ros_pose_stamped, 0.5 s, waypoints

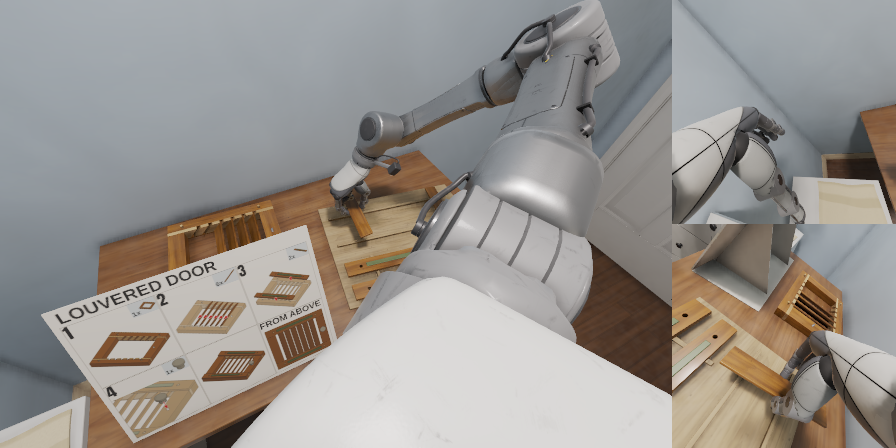R 389 -544 91, -14 -20 -97, 58 77 -24, 18, tips 15 26 134, 17 71 135, 7 49 68, -11 46 61. L 582 303 579, 0 0 -100, -100 0 0, 104, tips 9 10 133, 25 -112 135, 6 -113 135, -11 -113 131. Base. Head -54 50. Camera 99 -64 691, 38 -52 -77, -81 -59 0
right_pose: {position: {x: 0.3890, y: -0.5440, z: 0.0910}, orientation: {x: -0.315, y: -0.941, z: 0.117, w: 0.034}}
right_gripper: {position: 0.0175}
right_thumb: {thumb_x: 0.0146, thumb_y: 0.0262, thumb_z: 0.1338}
right_index: {index_x: 0.0166, index_y: 0.0713, index_z: 0.1353}
right_middle: {middle_x: 0.0073, middle_y: 0.0486, middle_z: 0.0677}
right_ring: {ring_x: -0.0110, ring_y: 0.0462, ring_z: 0.0606}
left_pose: {position: {x: 0.5824, y: 0.3032, z: 0.5787}, orientation: {x: -0.707, y: 0.707, z: 0.001, w: 0.000}}
left_gripper: {position: 0.1037}
left_thumb: {thumb_x: 0.0088, thumb_y: 0.0100, thumb_z: 0.1331}
left_index: {index_x: 0.0249, index_y: -0.1124, index_z: 0.1349}
left_middle: {middle_x: 0.0065, middle_y: -0.1126, middle_z: 0.1353}
left_ring: {ring_x: -0.0113, ring_y: -0.1133, ring_z: 0.1313}
base: {forward: 0.0000, left: 0.0000, turn_left: 0.000}
head: {pan: -0.941, tilt: 0.870}

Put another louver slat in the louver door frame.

right_pose: {position: {x: 0.5137, y: -0.4003, z: 0.0918}, orientation: {x: -0.296, y: -0.923, z: 0.234, w: 0.070}}
right_gripper: {position: 0.0025}
right_thumb: {thumb_x: 0.0154, thumb_y: 0.0383, thumb_z: 0.1313}
right_index: {index_x: 0.0180, index_y: 0.0603, index_z: 0.1324}
right_middle: {middle_x: 0.0073, middle_y: 0.0481, middle_z: 0.0680}
right_ring: {ring_x: -0.0110, ring_y: 0.0456, ring_z: 0.0608}
left_pose: {position: {x: 0.5828, y: 0.3038, z: 0.5784}, orientation: {x: -0.707, y: 0.707, z: 0.000, w: 0.000}}
base: {forward: 0.0002, left: 0.0001, turn_left: 0.000}
head: {pan: -0.939, tilt: 0.869}
